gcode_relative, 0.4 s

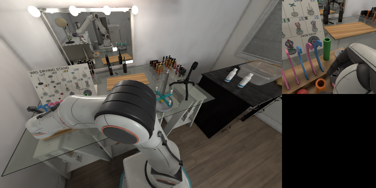R 523 426 74, 37 34 -86, 68 -73 0, 28, tips 21 32 177, 22 101 178, 8 62 106, -14 57 94, -30 56 85. Base. Camera 18 130 632, 68 -25 -69, -34 -94 0

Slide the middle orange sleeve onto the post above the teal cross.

G91 G1 X10.9 Y8.9 Z-20.2 A0.4 B-0.1 C-0.5 S28.5
